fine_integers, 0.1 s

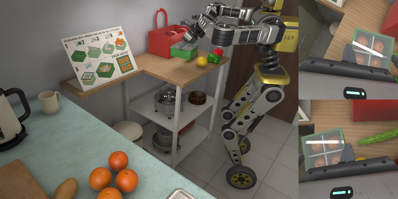R 465 -48 210, 54 -18 -82, -28 -96 3, 0. L 506 102 211, 56 -12 -82, -25 -97 -2, 0. Base. Camera 348 1416 632, 22 -83 -51, -97 -26 0
46453,-4819,20986,28657,-4014,8960,0,50627,10232,21105,29249,-3774,9232,0,0,0,0

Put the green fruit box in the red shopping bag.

45651,-4250,21684,29012,-3824,9168,71,49195,9047,21701,28996,-3734,9184,0,0,1,2
